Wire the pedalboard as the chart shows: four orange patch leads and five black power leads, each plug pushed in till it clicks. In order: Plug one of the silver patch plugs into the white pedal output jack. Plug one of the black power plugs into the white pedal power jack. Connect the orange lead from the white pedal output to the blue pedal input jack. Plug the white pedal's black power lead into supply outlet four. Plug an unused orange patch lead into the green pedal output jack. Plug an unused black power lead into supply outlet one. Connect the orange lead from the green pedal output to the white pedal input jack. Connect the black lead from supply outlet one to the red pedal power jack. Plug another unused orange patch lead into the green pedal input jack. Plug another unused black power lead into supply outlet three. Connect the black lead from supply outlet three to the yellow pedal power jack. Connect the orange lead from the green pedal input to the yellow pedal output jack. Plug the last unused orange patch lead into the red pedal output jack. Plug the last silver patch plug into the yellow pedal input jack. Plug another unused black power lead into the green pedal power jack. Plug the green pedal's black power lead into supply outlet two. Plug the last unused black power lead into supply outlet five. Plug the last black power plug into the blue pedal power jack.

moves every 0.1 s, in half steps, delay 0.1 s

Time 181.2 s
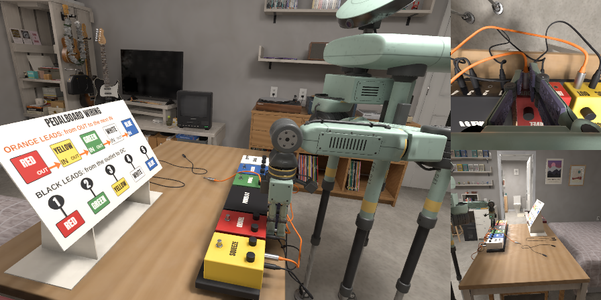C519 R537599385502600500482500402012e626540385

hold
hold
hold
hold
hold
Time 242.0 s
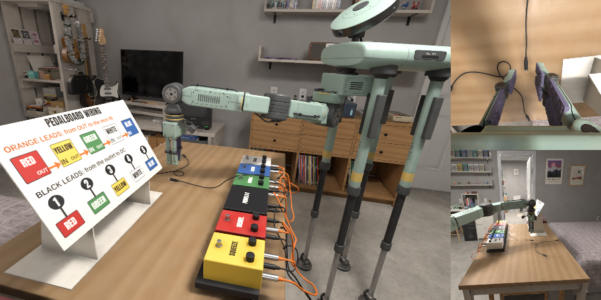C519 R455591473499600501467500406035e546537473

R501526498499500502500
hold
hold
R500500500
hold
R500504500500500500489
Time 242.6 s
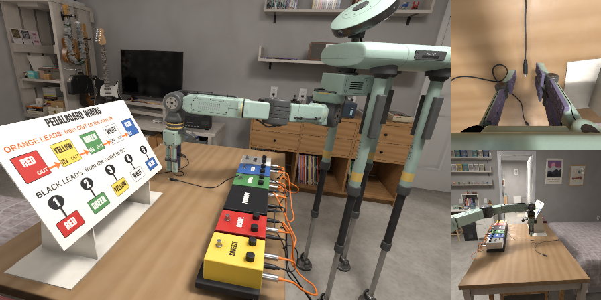C519 R455597473498600500467500406035e547540472

R503516499501498498500
R504530500
R502544501499498497500e497516501
R502550501499498497500e497520501
R502544501e498520499
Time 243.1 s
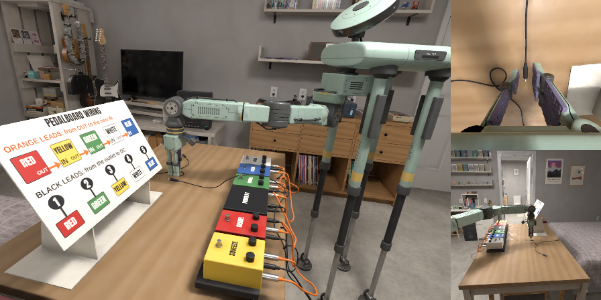C519 R456603472500600500468500405024e546543471

R501532498e501516498
R500516500e500504500
Re503498499
hold
hold
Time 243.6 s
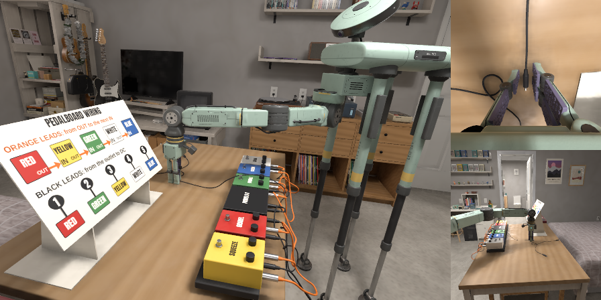C519 R456610473500600500469500405024e546545471

hold
R500500500500500500476
R500500500
hold
hold
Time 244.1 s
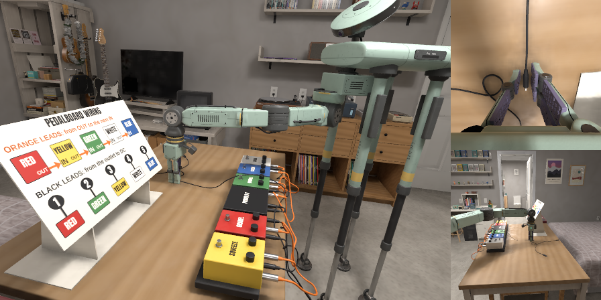C519 R456610473500600500469500405016e546545471

hold
hold
hold
hold
hold
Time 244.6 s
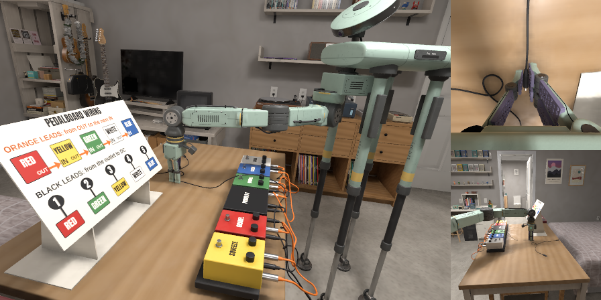C519 R456610473500600500469500405010e546545471

hold
R500488500
R500474500
R500452500
R500434500
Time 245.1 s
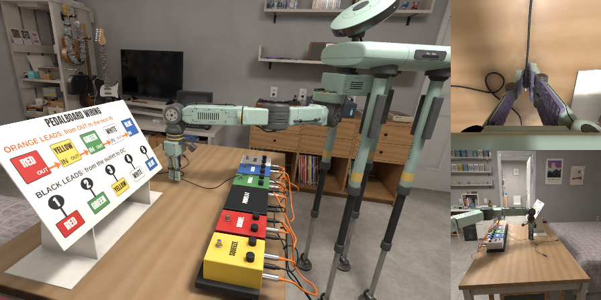C519 R456606473500600500469500405010e546544471

R503418495
R509414491
R518408480500498500500e516450494
R531408468e527446486
R541412460
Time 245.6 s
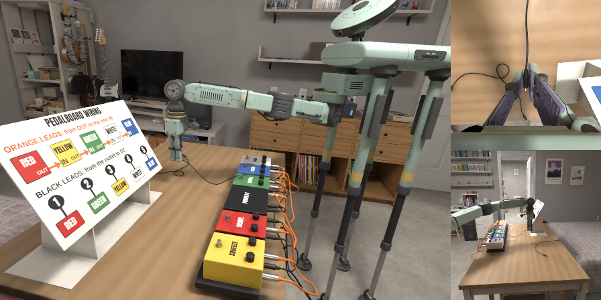C519 R459584470500600500470500405010e548534471

R547414451501498498500
R549414448
R549412448
R551412449500498500500e536452488
R552412447
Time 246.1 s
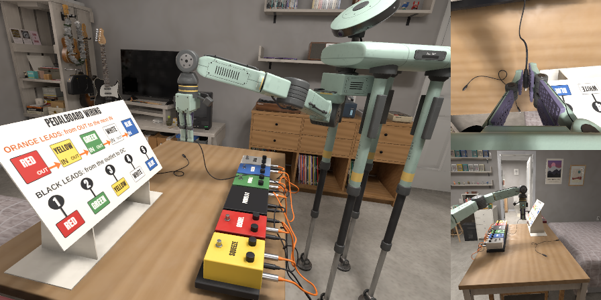C519 R472560457500600500470500404010e558523465

R552412447
R552414445501498498500
R557426445
R563442446498498499500e541468488
R576464443498498499500e564476473
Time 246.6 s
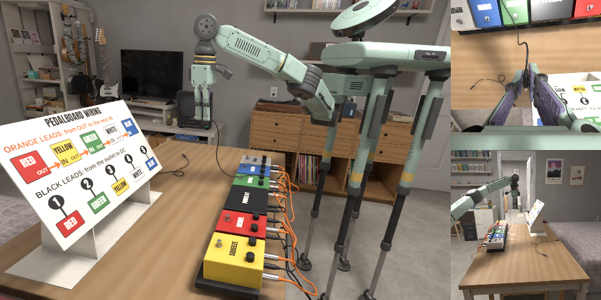C519 R486538442500600501472500404010e566512464

R586482439e578486461
R591498439500498500500e584498458
R594504440e589502460
R597506440501498498500e584504467
R595504439e575510471
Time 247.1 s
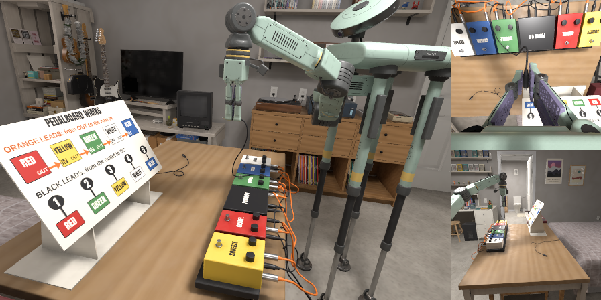C519 R510535426499600499474499404010e587509454

R593508438501498498500e572518474
R596508437e571524476
R599506436500498500500e570518482
R598506438e567510489
R596506437501498498500e562504496
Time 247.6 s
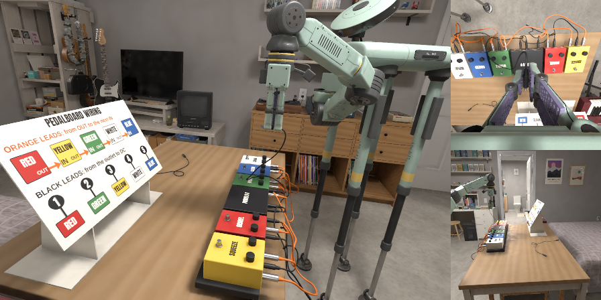C519 R536537409499600499475499403010e607513448

R593506440501496498500e555500500
R596506437e554496503
R598506438e551500504
R595504439e543504503
R593506440498498499500e537506502
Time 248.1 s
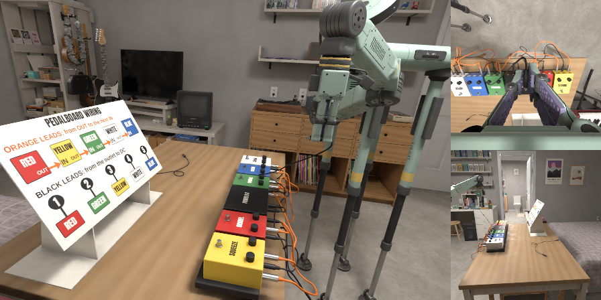C519 R562539393500600500477500403010e623514448

R595506439e530506503
R594508440500498500500e522506501
R573516453500498500500
R546528468
R505548494498498499500
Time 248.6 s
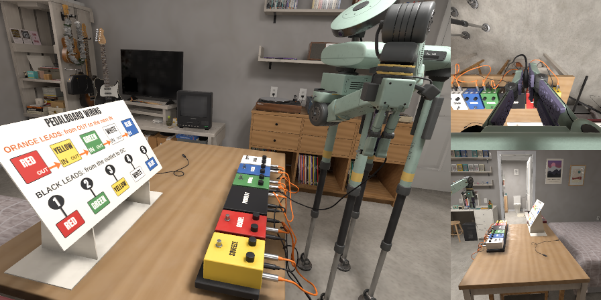C519 R584542379499600500479500402010e630516448

R472562518
R446574534500498500500e523532493
R435576540500498500500
R431578543
R429580544502498501500
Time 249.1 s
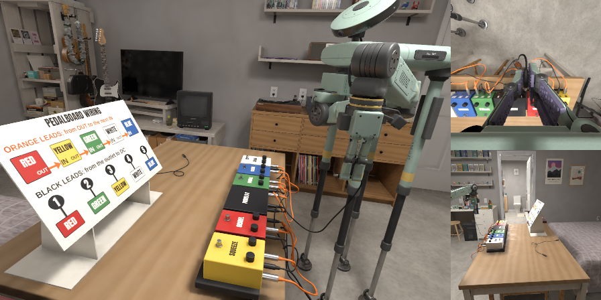C519 R574560385500600499480499402010e636524446

R429580544e490538489
R429580544500498500500e484536488
R434580542e483536490
R440576538501498503500e483538490
R453570529e486532493
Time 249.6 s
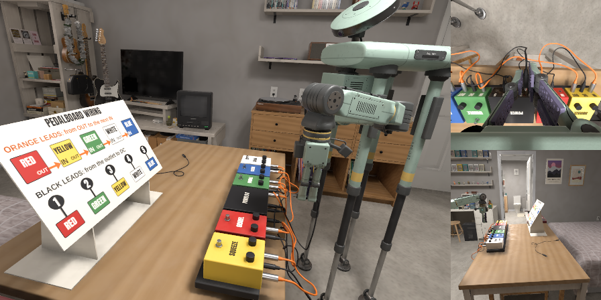C519 R556581396501600499482500402010e632534443

R468560520e487526494
R483542512500500500500e497524496
R494524504e501514498
hold
hold
